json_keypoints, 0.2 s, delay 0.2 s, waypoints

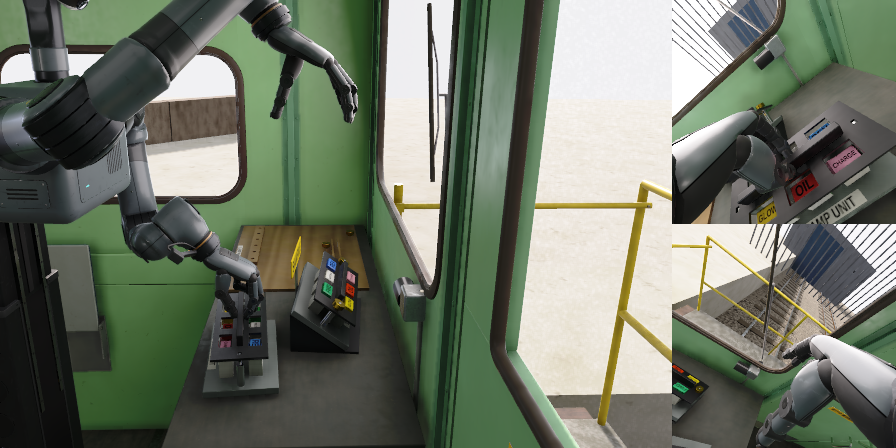R 562 -152 518, 0 0 -100, 100 0 0, 96, tips 17 -13 122, 29 106 123, 6 107 125, -18 107 121. L 408 -67 110, 3 0 -100, -99 -15 -3, 6, tips 17 -35 123, 24 -57 124, 6 -56 124, -14 -43 57. Base. Camera 655 -1095 639, -5 95 -31, 100 6 1
{"right": {"points": [561.9, -151.8, 638.5, 503.8, -151.8, 518.5, 619.8, -151.7, 518.4], "thumb": [16.8, -12.7, 121.9], "index": [29.1, 106.0, 123.5], "middle": [5.6, 107.0, 124.6], "ring": [-18.0, 106.8, 121.1]}, "left": {"points": [404.2, -66.9, 229.8, 395.7, -68.9, 109.4, 421.1, -65.1, 110.3], "thumb": [17.1, -34.6, 122.7], "index": [24.4, -57.2, 124.1], "middle": [5.6, -56.4, 123.8], "ring": [-13.5, -42.6, 56.7]}, "base": [0.0, 0.0, 0.000]}

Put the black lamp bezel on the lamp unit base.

{"right": {"points": [561.5, -151.5, 638.7, 503.5, -151.6, 518.7, 619.5, -151.5, 518.6]}, "left": {"points": [403.6, -67.3, 224.5, 398.0, -68.6, 104.2, 417.7, -65.6, 104.9], "thumb": [20.8, -62.5, 109.8], "index": [23.4, -41.8, 117.6], "middle": [5.6, -41.9, 115.4], "ring": [-13.4, -42.6, 56.6]}, "base": [0.0, 0.0, -0.001]}
